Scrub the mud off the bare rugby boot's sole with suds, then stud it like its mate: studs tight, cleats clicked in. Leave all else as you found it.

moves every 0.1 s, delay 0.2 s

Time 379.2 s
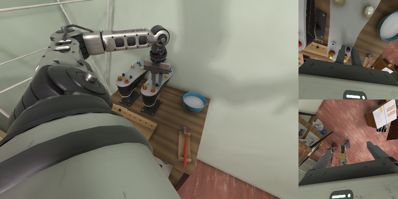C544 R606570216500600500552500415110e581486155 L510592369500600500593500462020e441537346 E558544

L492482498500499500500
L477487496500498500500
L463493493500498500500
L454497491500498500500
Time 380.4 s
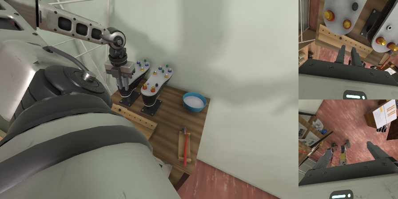C544 R606570216500600500552500415110e581486155 L467596361501600500595499470020e418506322 E558544

L490546498500498500500
L495541499500498501500
L498528499
L499512500500499500500
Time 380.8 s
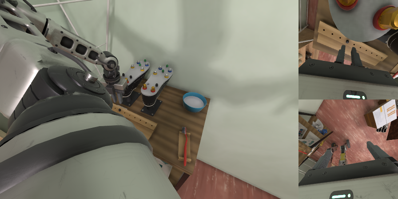C544 R606570216500600500552500415110e581486155 L461618359500600500596500473020e421511328 E558544

L500502500
hold
hold
hold
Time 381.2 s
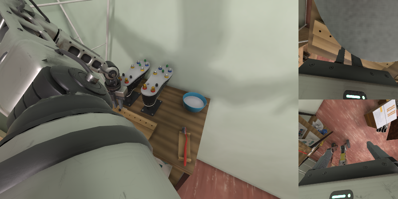C544 R606570216500600500552500415110e581486155 L460621359500600500597500474020e422513330 E558544

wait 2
L500508500
L500515500
L500514501
L500509501
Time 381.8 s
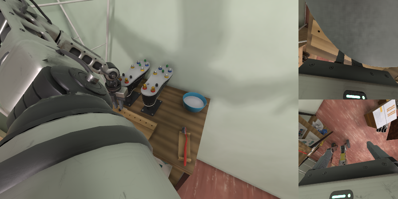C544 R606571216500600500552500415110e581486155 L460626359500600500597500474020e423515332 E558544

L500504500
L500502499
hold
L500500500
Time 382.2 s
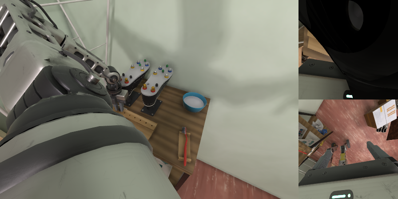C544 R606571216500600500552500415110e581486155 L460627359500600500597500474020e424516333 E558544

L500500500500500500480
hold
hold
hold
